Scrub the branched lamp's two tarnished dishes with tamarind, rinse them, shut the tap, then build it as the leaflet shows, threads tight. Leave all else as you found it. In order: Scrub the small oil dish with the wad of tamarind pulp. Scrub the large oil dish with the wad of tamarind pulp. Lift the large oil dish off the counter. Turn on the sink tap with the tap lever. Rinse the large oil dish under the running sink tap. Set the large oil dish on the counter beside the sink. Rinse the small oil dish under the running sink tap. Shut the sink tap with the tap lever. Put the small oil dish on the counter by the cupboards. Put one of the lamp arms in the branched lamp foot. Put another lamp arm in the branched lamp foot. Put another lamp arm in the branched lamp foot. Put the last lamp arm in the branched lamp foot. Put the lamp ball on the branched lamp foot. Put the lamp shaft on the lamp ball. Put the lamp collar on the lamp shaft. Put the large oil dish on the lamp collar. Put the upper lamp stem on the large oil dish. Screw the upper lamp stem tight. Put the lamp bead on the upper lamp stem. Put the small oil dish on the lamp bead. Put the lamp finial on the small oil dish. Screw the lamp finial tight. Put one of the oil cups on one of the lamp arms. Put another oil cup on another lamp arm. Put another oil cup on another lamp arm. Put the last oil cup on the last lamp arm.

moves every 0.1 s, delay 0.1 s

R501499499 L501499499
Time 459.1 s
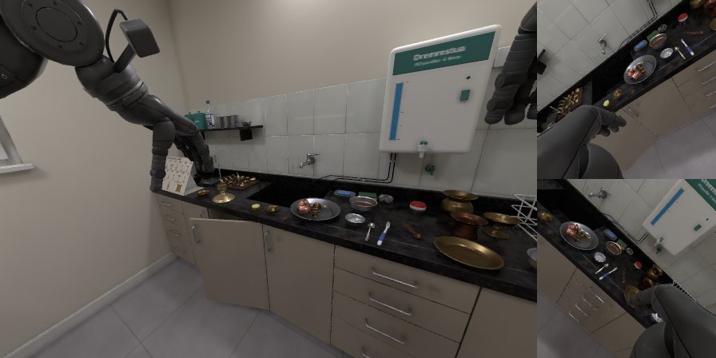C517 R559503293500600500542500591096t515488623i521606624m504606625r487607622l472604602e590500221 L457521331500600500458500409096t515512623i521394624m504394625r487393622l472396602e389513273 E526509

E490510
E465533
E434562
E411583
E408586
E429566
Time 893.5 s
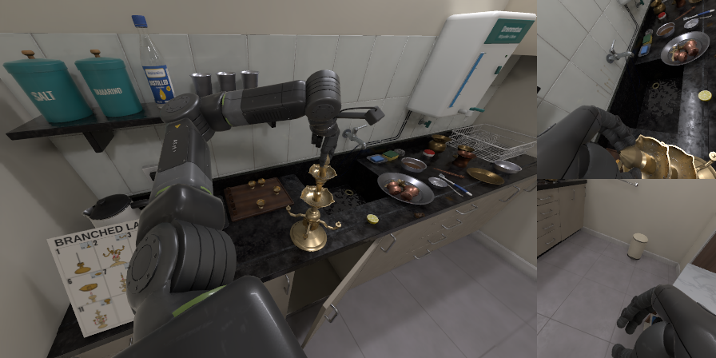C538 R621613091490594532595500530019t515530624i523564625m507564625r490540566l478539559e538556103 L539573365500600500469500405024t514473624i524432626m506436624r490460559l478460554e454538356 E557538

Li500506500r500500507l501501506
L500501502499510501500i500504500m500498501
L499501502499533500500t500496500i499500500m500501500
L498501502499546500500t501491498i499502498m500503499r500500498l500500498
L499501501500551500500t501487497i499505498m500506498r500500497l501500497
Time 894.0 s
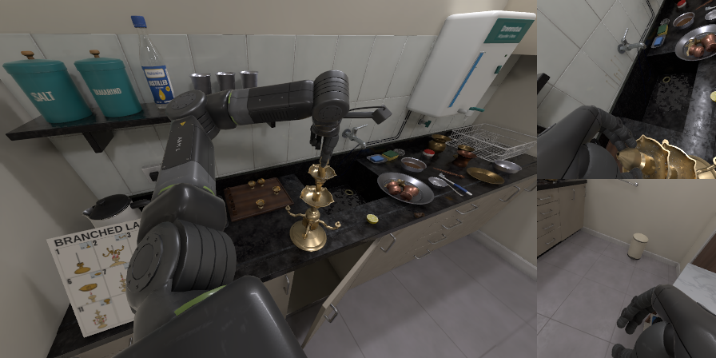C538 R621613091490594532595500530019t515530624i523564625m507564625r490540566l478539559e538556103 L538573366499600499451499413023t516472624i524435626m506435625r490460566l479461559e450541356 E557538

L500501501500552500500t501486496i499509497m499506498
L501501502499552500500t500486496i499511497m499506498r500500497l501499497e478514495
L501501502499552500500t500485495i498512496m500507497r500500497
L501500502499551499500l500500498
L500501502499552499500t500484496i498513497m500507498r500500497l500500498
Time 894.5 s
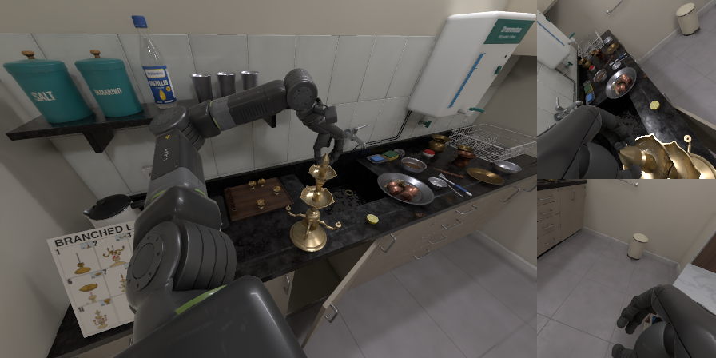C538 R621613091490594532595500530019t515530624i523564625m507564625r490540566l478539559e538556103 L539573366499600500402499480019t515470623i524435625m506437624r490460561l479460555e442548354 E557538

L500501502499552499500l500500498
L500501501499552500500e523490506
L500501502499552500500i498513496r500499498l500499498
L500501502499552500500
L500501502499552500500
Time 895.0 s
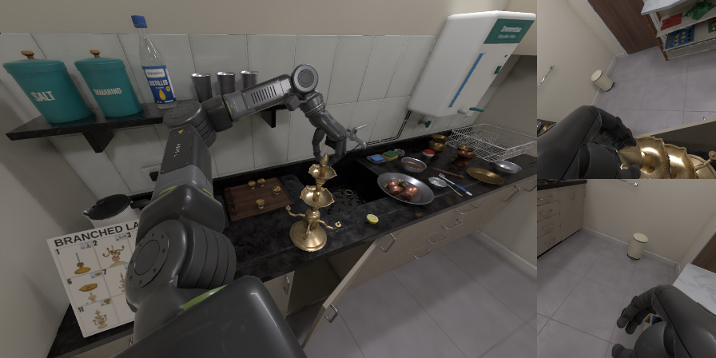C538 R621613091490594532595500530019t515530624i523564625m507564625r490540566l478539559e538556103 L539573366500600500421499561019t514470624i524435626m506436625r491459558l479459552e453544357 E557538

L500501502499552500500t502484495m500508497r499499499l500499499
L500501502499551500500e549491503
L499501502499536500500
L499501502r500499499
L499501502500504501500
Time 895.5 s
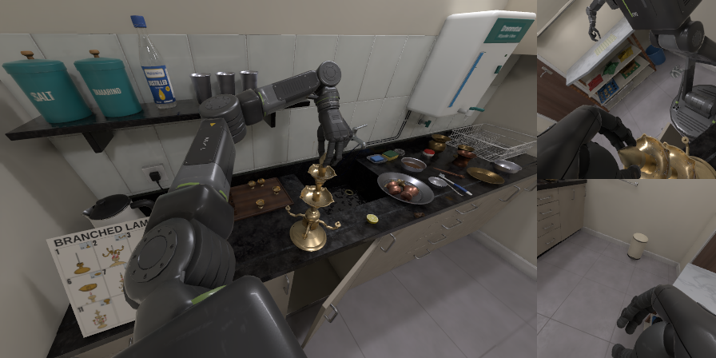C538 R621613091490594532595500530019t515530624i523564625m507564625r490540566l478539559e537556103 L538573366500600499476501597019t515470624i524435626m506437625r490458557l478458551e470541359 E557538

hold
hold
hold
hold
L500500502500500500500
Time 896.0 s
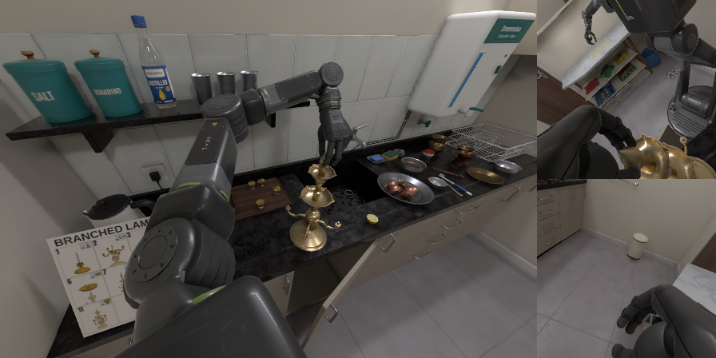C538 R621613091490594532595500530019t515530624i523564625m507564625r490540566l478539559e538556103 L539573366500600499477500597019t514470624i524435626m506437625r490458556l478458551e471541359 E557538

hold
hold
hold
Lt502486496i498510497m500506498r500499500
Lt501494499i499504499m500503499
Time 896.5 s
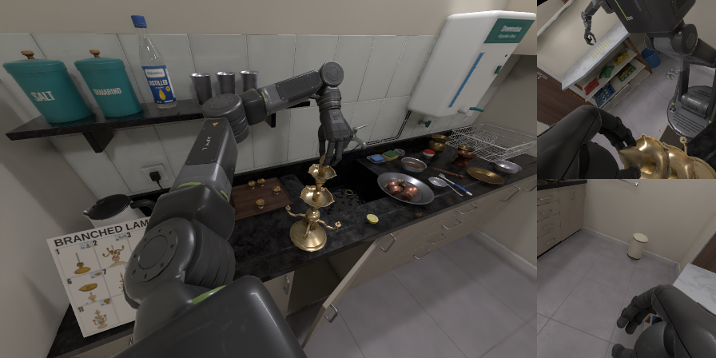C538 R621613091490594532595500530019t515530624i523564625m507564625r490540566l478539559e538556103 L539573366500600499477500597019t514470624i524435626m506436625r490458556l478458551e471541359 E557538

Lt500501500i500499500m500499500r500501500
Lt500501500m500499500r500501500
Lt500502500i500499500m500498500
Lt500502500i500498500m500498500
Lt500503500i500497500m500497500
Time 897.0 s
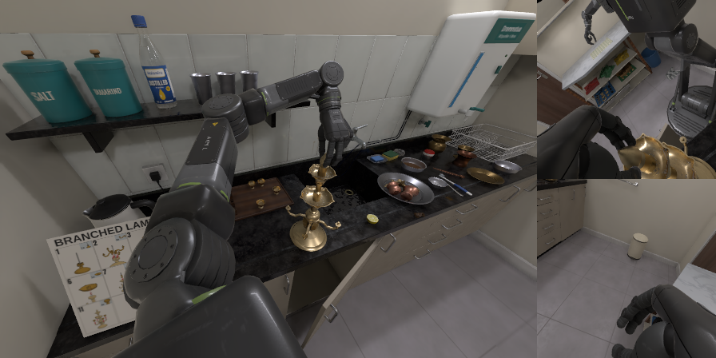C538 R621613091490594532595500530019t515530624i523564625m507564625r490540566l478539559e538556103 L539573366500600500477500597024t514472624i524432626m506434625r490458556l478458551e471541358 E557538

Lm500497500
hold
Lr500501502l500501502
L500500501500499500500t501501500r500501506l501503503
L500501501500484500500i500501499l500502505
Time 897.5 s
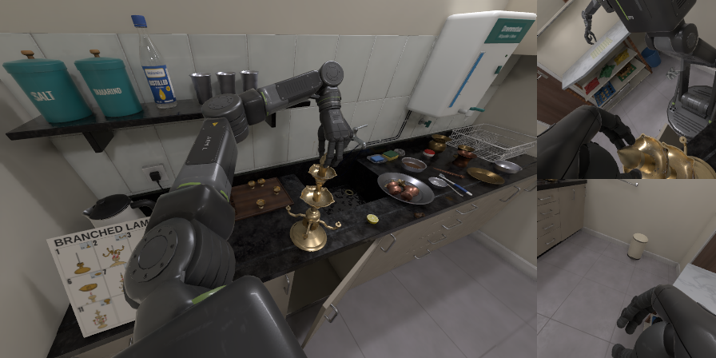C538 R621613091490594532595500530019t515530624i523564625m507564625r490540566l478539559e538556103 L539573366500600500476500597029t514475624i524430626m506431625r490459559l478460553e471541358 E557538

L499502502500465500500l500501503
L498502502500452500500r500500502l500500502
L498501501500450500500r500500502l501500502e453508495
L499501501500449500500r500500502
L500501501500449500500r500500502l500500502
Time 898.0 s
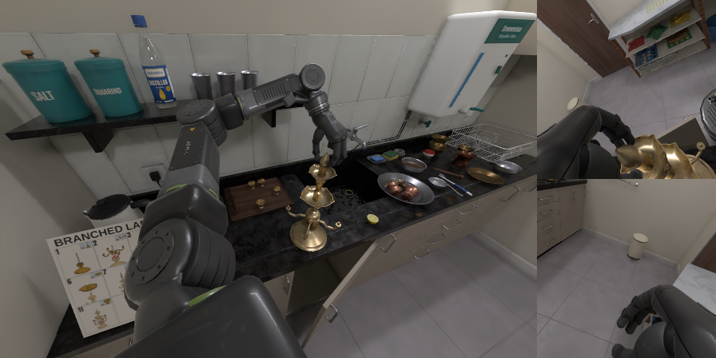C538 R621613091490594532595500530019t515530624i523564625m507564625r490540566l478539559e538556103 L538574366499600500419499559029t515475624i524431625m506431625r490459564l479461557e453544357 E557538

L501502501500449499500r500500502l500500502
L501501501501449499500
L501501500501449500500
L501501500500449500500
L502501501500449500500e498495499
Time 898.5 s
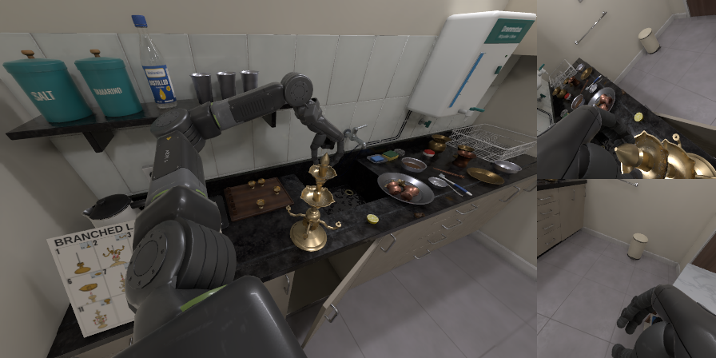C538 R621613091490594532595500530019t515530624i523564625m507564625r490540566l478539559e538556103 L538575366499600500403499477029t515475624i524431625m506431625r490459566l479461559e442549354 E557538

L501502501500449500500
L502501501500449500500
L502502501500449500500e525481505
L502501502500449500500
L501502502501450501500
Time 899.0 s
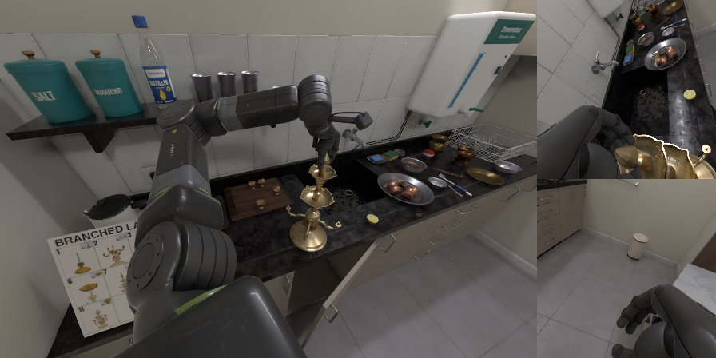C538 R621613091490594532595500530019t515530624i523564625m507564625r490540566l478539559e538556103 L539575366500600499453499412029t515475624i524431625m506431625r490459566l479461559e450541356 E557538

L500505501501464501500
L500508501500482501500e516490500
L499511502
L499510502
L500508501
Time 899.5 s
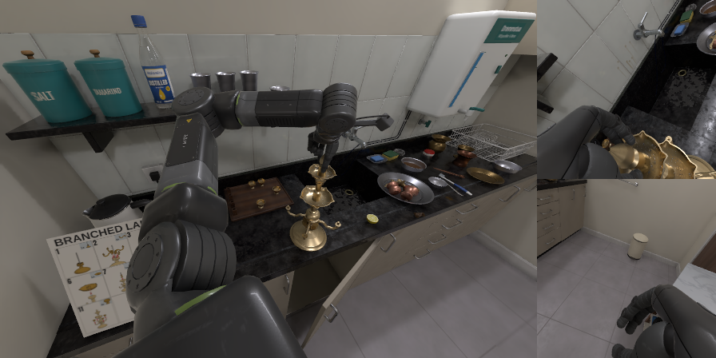C538 R621613091490594532595500530019t515530624i523564625m507564625r490540566l478539559e538556103 L538579366500600500484500401029t515475624i524431625m506431625r490459566l479461559e457537356 E557538

L501504501
hold
Lt500499500m500501500
Lt500496500i500504500m500504500
hold
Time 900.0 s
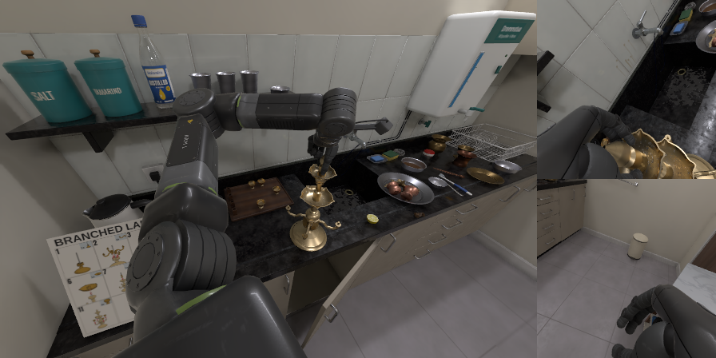C538 R621613091490594532595500530019t515530624i523564625m507564625r490540566l478539559e538556103 L539580365500600500483500401027t515474624i524432625m506432625r490459566l479461559e457538357 E557538

Lt500496500m500504500
Lt500496500i500504500m500504500
Lt500501500m500504500
Li500504500m500505500
Lt500496499i499501500m500501500
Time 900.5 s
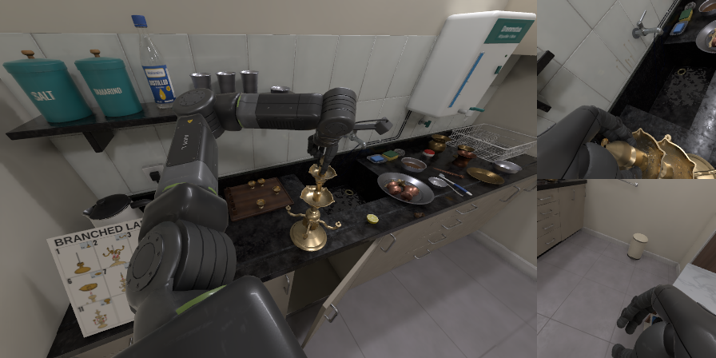C538 R621613091490594532595500530019t515530624i523564625m507564625r490540566l478539559e538556103 L538579365500600500483500401021t515473624i524436625m506438625r490459566l479461559e457538356 E557538

Lt502481495i498507498m500507497r500500498l500500499
Lt503469488i498513495m500512493r500500497l501500497
Lt504465484i498517493m499516491
Lt505466485m499516492r500500497l501499497
Li497518493r500500497l501500498
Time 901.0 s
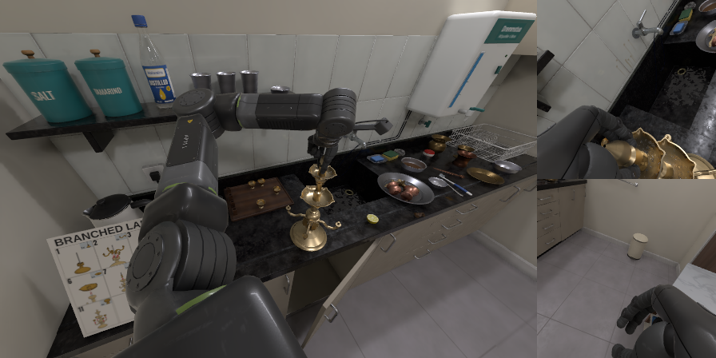C538 R621613091490594532595500530019t515530624i523564625m507564625r490540566l478539559e538556103 L538580365500600500483500401015t514468624i524437625m505439624r490459562l479461556e457538357 E557538

Ll500500498
Lr500500497l500500498
hold
Lr500499497l500499498
L501500502500501500500
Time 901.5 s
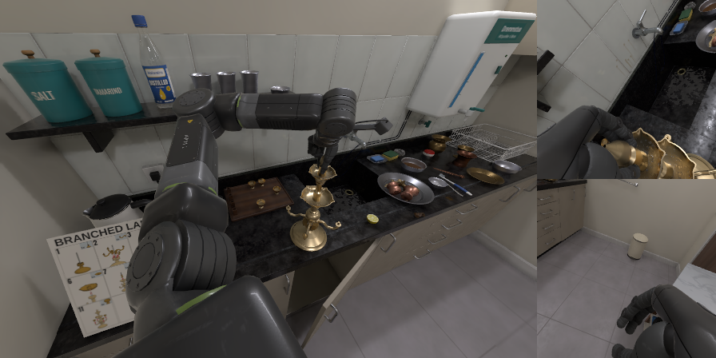C538 R621613091490594532595500530019t515530624i523564625m507564625r490540566l478539559e538556103 L539580365500600500483500401015t514469624i524437625m506439624r491459558l479460553e457538357 E557538

L501500502500510500500
L501500502500523500500r499499499l500499499
L500500502500532500500
L500500502500535500500
L501500502499534500500r500499499l500499499
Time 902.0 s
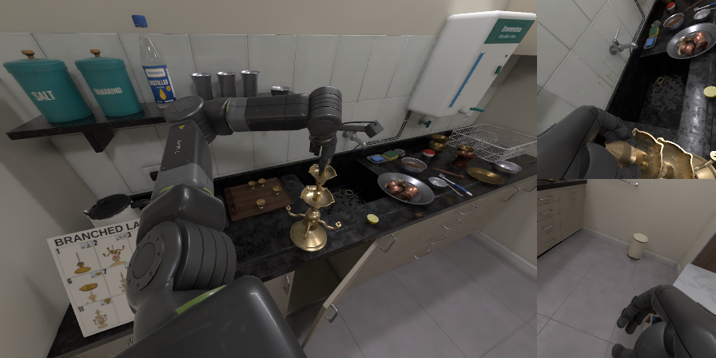C538 R621613091490594532595500530019t515530624i523564625m507564625r490540566l478539559e538556103 L538580365499600500449500414015t517469624i524437625m506440624r490458557l478459551e449543356 E557538

L501500501499534500500
L501500501500535499500t500466484i497519493m500512494
L501500500500535499500
L502500500500529500500
L502500500500520500500t497467485i497521492m500511495
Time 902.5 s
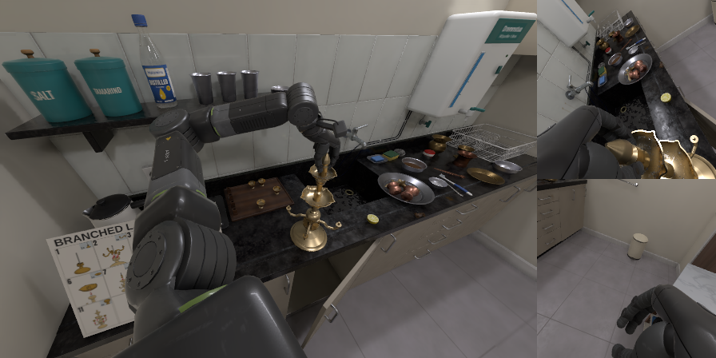C538 R621613091490594532595500530019t515530624i523564625m507564625r490540566l478539559e539556103 L539580366500600500412500453014t520468624i524436625m506442624r490457556l478458551e441549353 E557538

L501500500500514500500
L501500499500512500500
L501500499499512500500t496467485i497520492
L501500499499512500500
L501500499499519501500
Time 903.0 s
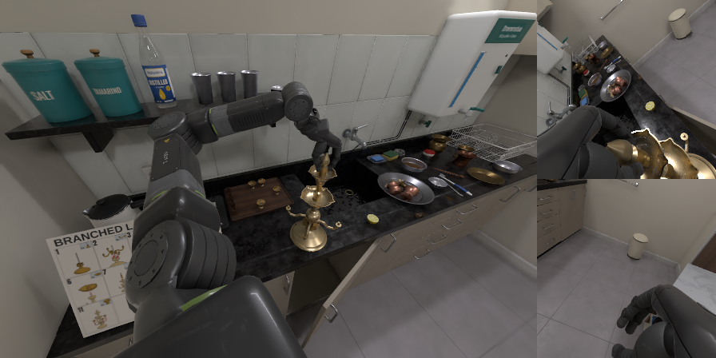C538 R621613091490594532595500530019t515530624i523564625m507564625r490540566l478539559e538556103 L539580366500600500404500473015t519468624i523436625m506441624r490457556l478458551e440550353 E557538

L500500499500527501500e504497501
L500500499500533501500t495467485
L501500500500496500500
hold
Lt493467485m500509495
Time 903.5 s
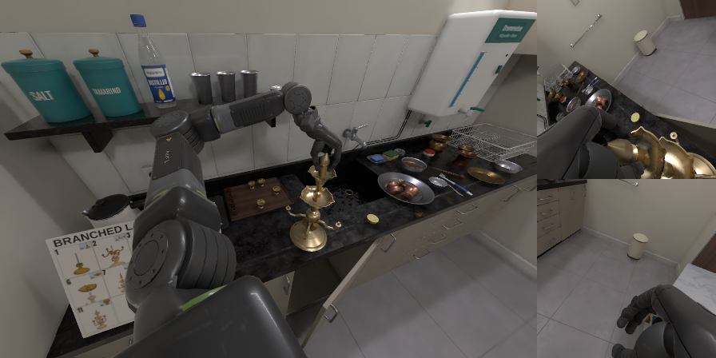C538 R621613091490594532595500530019t515530624i523564625m507564625r490540566l478539559e538556103 L538580366500600500401500486014t518468624i523435625m506441624r490457556l478458551e440550353 E557538

hold
Lt495468485m499512494
hold
L501500501500501501500
L501500501500506500500
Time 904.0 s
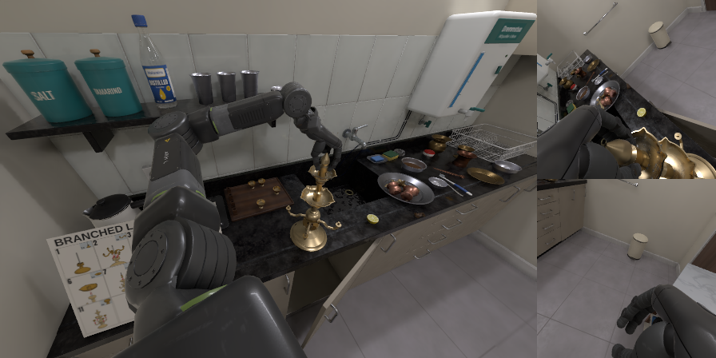C538 R621613091490594532595500530019t515530624i523564625m507564625r490540566l478539559e538556103 L539580366500600500401500485014t516468624i523435625m505441624r490457556l478458551e440550354 E557538

L501500501500511500500
L501500501499514500500
L501500501500515500500
L501500501500515500500
L501500501500516500500
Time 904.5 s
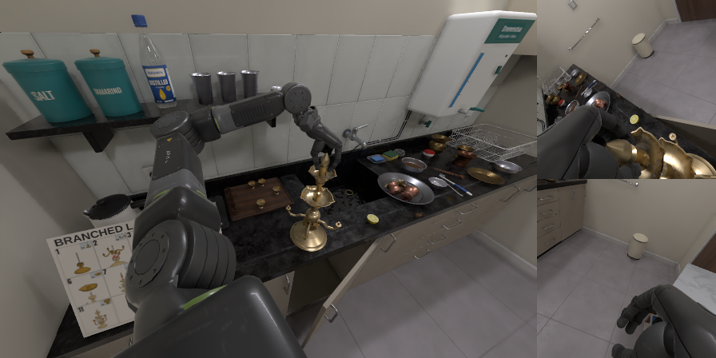C538 R621613091490594532595500530019t515530624i523564625m507564625r490540566l478539559e538556103 L539580366500600500400500505014t516468624i523435625m505441624r490457556l478458551e442550354 E557538

L501500501499516501500t494468485m501511495
L501500501499516501500
L500500501500515500500
L501500501500500500500
Li498523492m500509496
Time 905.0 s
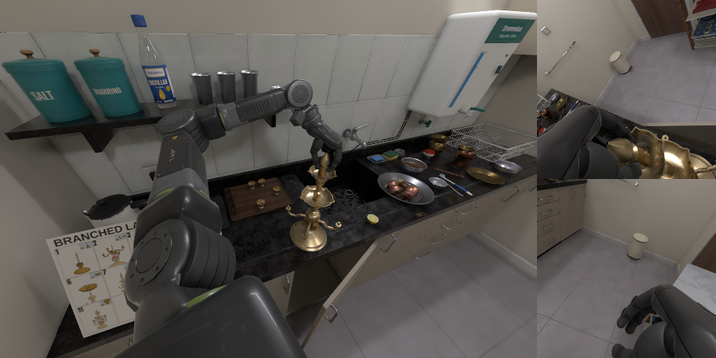C538 R621613091490594532595500530019t515530624i523564625m507564625r490540566l478539559e538556103 L539580366500600500403500524015t517468624i523434625m506442624r490457556l478458551e444549355 E557538

hold
hold
L501500501t493468484i495520492
Lt495469486i495518493
Lt496485495i498509497m500504498
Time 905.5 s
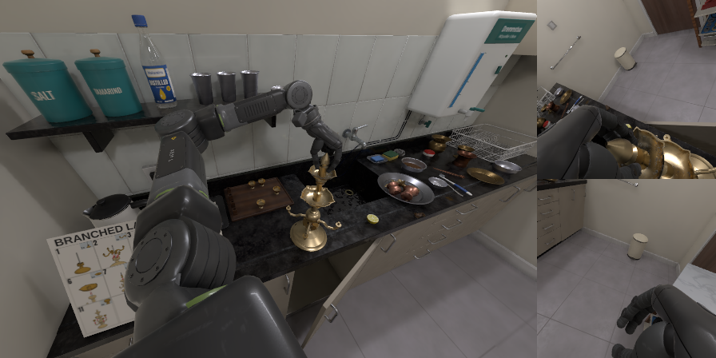C538 R621613091490594532595500530019t515530624i523564625m507564625r490540566l478539559e538556103 L539580366500600500402500520014t516468624i525435625m505442624r490457556l478458551e444549355 E557538

Lt501500500i501501500m501500500
Lt500501500i501500500m500499500
Lt499501500i500499500m500498500
Lt499501500i500498500m500497500
Lt499502500i500497500m500496500
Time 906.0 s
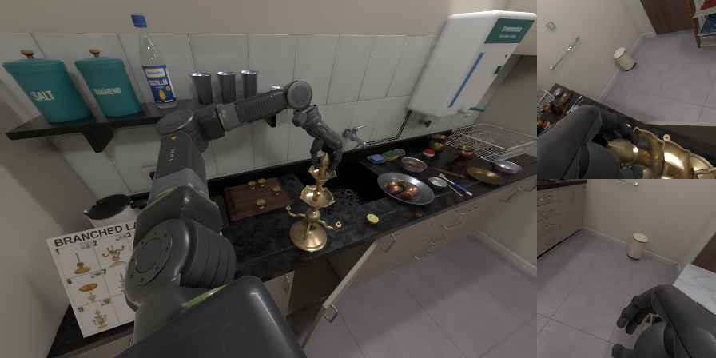C538 R621613091490594532595500530019t515530624i523564625m507564625r490540566l478539559e538556103 L539580366500600500402500520019t517471624i527434626m505440625r490457556l478458551e444549355 E557538

Lt498508499i499493499m500489500r500502503l500501501
Lt498507500i498495500m501489501r500502507l501502505
Lt498505500i498498500m501493501l500502504
Lt499501500i498501500r500500503l501502506
Lm500501500r500500502
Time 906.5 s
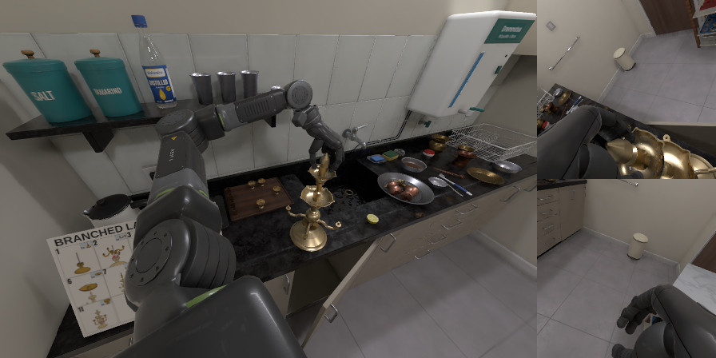C538 R621613091490594532595500530019t515530624i523564625m507564625r490540566l478539559e538556103 L539580366500600500402500520034t515478624i525428625m506428625r490459562l478460556e444549355 E557538

Lr500500502l501500504
Ll500500502
Lr500500502
hold
Lt500498500i500503500m500504500
Lt500496500i500504500m500505500
Li500504500m500505500
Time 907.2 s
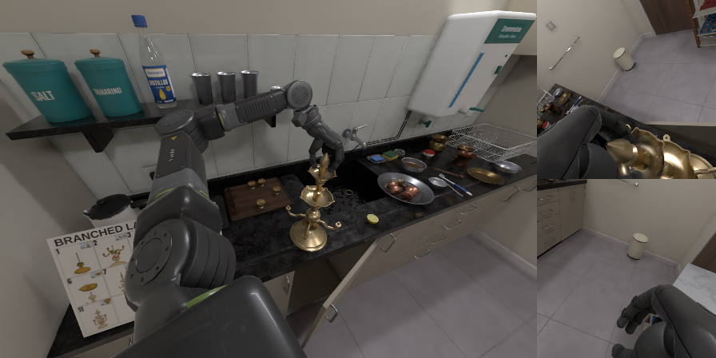C538 R621613091490594532595500530019t515530624i523564625m507564625r490540566l478539559e538556103 L539580366500600500402500520029t515476624i524431625m506432625r490459565l478461559e444549355 E557538

Lt500497500i500504500m500505500
Lt500497500i500504500m500505500
Li500499500m500505500
Lt500497501m500505500
Lt500497501m500506500
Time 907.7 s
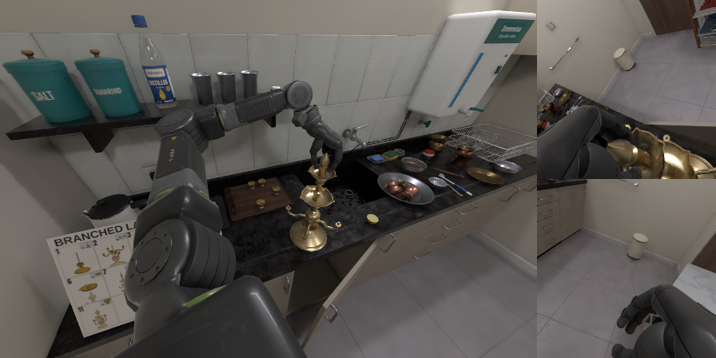C538 R621613091490594532595500530019t515530624i523564625m507564625r490540566l478539559e538556103 L539579366500600500402500520021t515472624i524432625m506439626r490459565l478461559e444549355 E557538

Lt500496500m500500499
Lt500492497i499504499m500505497
Lt502479492i498511497m500511494r500500498l500499498
Lt503470487i498516495m499517492r500500497l501500497
Lt502477492i499512497m499513494l501499497
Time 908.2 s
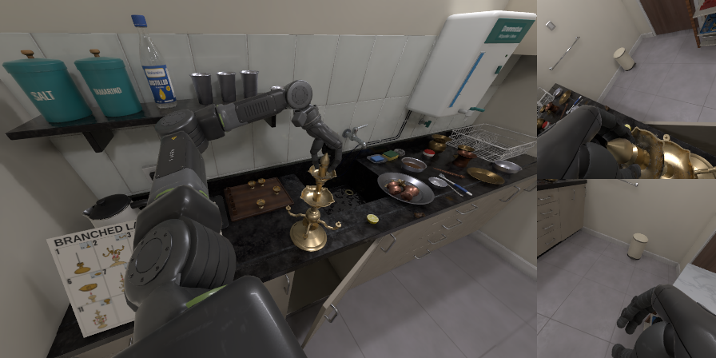C538 R621613091490594532595500530019t515530624i523564625m507564625r490540566l478539559e538556103 L539580366500600500402500520016t515468624i523434625m506441625r490459564l479461558e444549355 E557538

Li499512497r500500497l501499498
Lm500510495r500500497l501500498
Lt503477491l500500498
Lt503474489i497514495m500511494r500500497l500500498
Lt504469486i497517494m500514493l500500498
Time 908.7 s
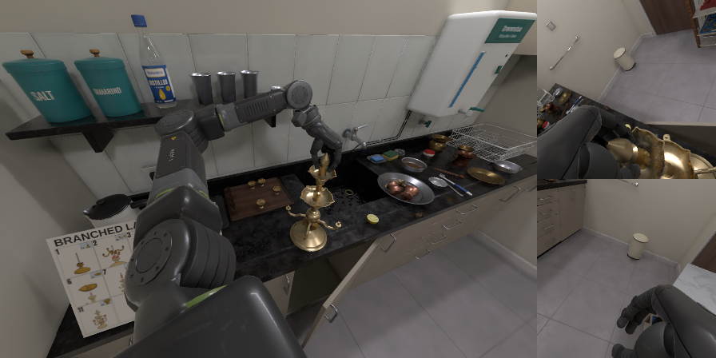C538 R621613091490594532595500530019t515530624i523564625m507564625r490540566l478539559e538556103 L539580366500600500402500520015t515468624i524434625m505443624r490460560l479460554e444549355 E557538

Lt504468485i497518494r500499497l500499498
L501499500500504500500l500499498
L501499500500509500500
L501499500500513500500r499499499l500499499
L501500500500515500500
